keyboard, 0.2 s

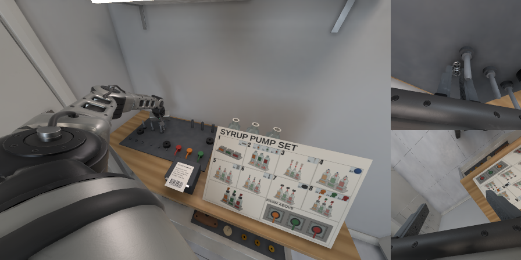R 434 116 -48, 0 100 0, -71 0 70, 110. L -206 512 662, -3 96 29, -99 0 -11, 15. Base. Head 44 40. Camera 548, 0 64 77, 100 0 0

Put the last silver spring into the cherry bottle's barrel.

L> r15 x6
